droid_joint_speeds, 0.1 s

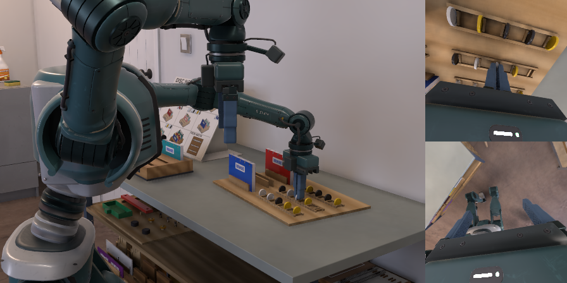R joints -13 133 49 124 -40 87 -123, 290 -200 338, 0 0 -100, 0 -100 0, 110. L joints 84 46 -97 74 -92 78 52, 545 323 32, 0 1 -100, 41 -91 -1, 4. Torso joints 357. Base. Camera 203 -1163 546, 6 97 -23, 100 -6 0

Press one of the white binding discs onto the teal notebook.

[0.00, 0.00, 0.00, 0.00, 0.00, 0.00, 0.00, 0.00, 0.00, 0.00, 0.00, 0.00, 0.00, 0.00, 0.00, 1.00, 0.000, 0.000, 0.000, 0.00]
